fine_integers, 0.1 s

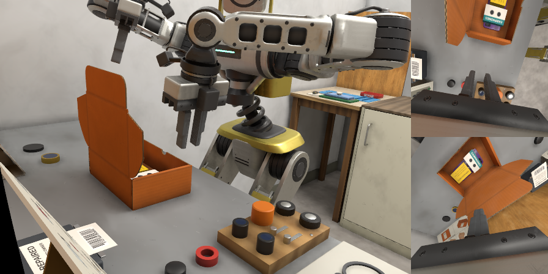R 433 -35 309, 29 -3 -96, 48 87 12, 0. L 430 221 182, -1 -17 -99, -100 8 0, 22. Base. Camera 850 695 391, -67 -68 -30, -73 69 5
43267,-3473,30929,7262,27516,710,0,43022,22133,18219,20383,-22139,1774,2164,0,0,0

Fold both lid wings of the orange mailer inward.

46417,-3628,31274,6229,27597,568,0,43034,22138,18219,20382,-22135,1778,2164,3,1,0
